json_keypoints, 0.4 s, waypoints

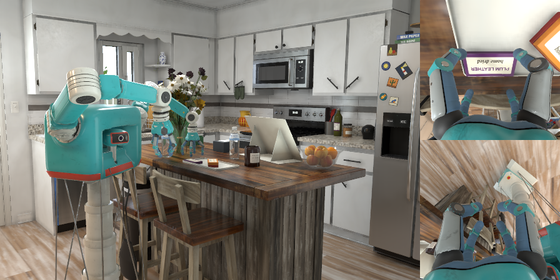R 401 -141 1121, 0 19 -98, -97 24 5, 40, tips 0 -27 123, 26 0 123, 0 27 123, -26 0 123. L 214 628 991, 1 0 -100, 98 21 1, 102, tips 0 57 123, 57 0 123, 0 -58 123, -57 0 123. Base. Camera 1013 -1415 1340, -32 94 -12, 95 32 0
{"right": {"points": [400.8, -164.3, 1238.4, 430.2, -148.1, 1119.3, 372.0, -133.9, 1122.0], "thumb": [0.0, -26.7, 123.1], "index": [26.4, 0.0, 123.3], "middle": [0.0, 26.6, 123.2], "ring": [-26.3, 0.0, 123.1]}, "left": {"points": [212.7, 628.6, 1111.5, 273.6, 641.2, 992.1, 154.7, 615.1, 990.8], "thumb": [0.0, 57.4, 123.2], "index": [57.3, 0.0, 123.0], "middle": [0.0, -57.7, 123.0], "ring": [-57.5, 0.0, 123.3]}, "base": [0.0, 0.0, 0.000]}

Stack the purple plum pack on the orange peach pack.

{"right": {"points": [400.5, -164.3, 1238.5, 429.9, -148.2, 1119.5, 371.6, -133.9, 1122.2], "thumb": [0.0, -27.1, 122.5], "index": [26.7, 0.0, 123.4], "middle": [0.0, 26.9, 123.3], "ring": [-27.0, 0.0, 123.0]}, "left": {"points": [212.8, 628.4, 1078.8, 273.4, 640.9, 959.4, 155.1, 615.0, 958.2], "thumb": [0.0, 57.1, 123.3], "index": [57.8, 0.0, 123.0], "middle": [0.0, -57.5, 123.0]}}
